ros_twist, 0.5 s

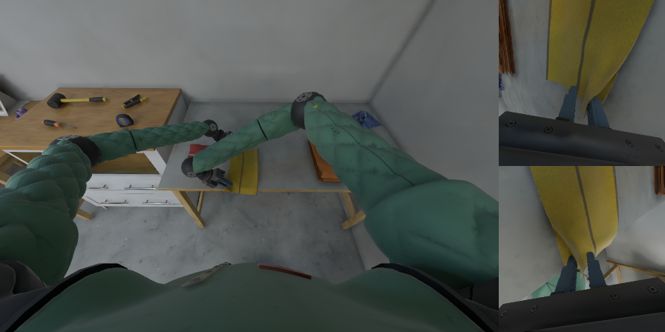R 563 107 827, 2 -67 -75, -8 -74 66, 18. L 804 70 827, -2 -67 -74, 8 74 -67, 18. Base. Head 0 53. Camera 141 5 1552, 60 0 -80, 0 -100 0

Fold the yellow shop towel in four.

right_twist: {linear: {x: 0.000, y: 0.059, z: 0.014}, angular: {x: 0.00, y: 0.00, z: 0.00}}
right_gripper: {position: 0.018}
left_twist: {linear: {x: 0.006, y: 0.065, z: 0.020}, angular: {x: 0.00, y: 0.00, z: 0.00}}
left_gripper: {position: 0.018}
cmd_vel: {linear: {x: 0.000, y: 0.000}, angular: {z: 0.000}}
head: {pan: 0.00, tilt: 0.00}
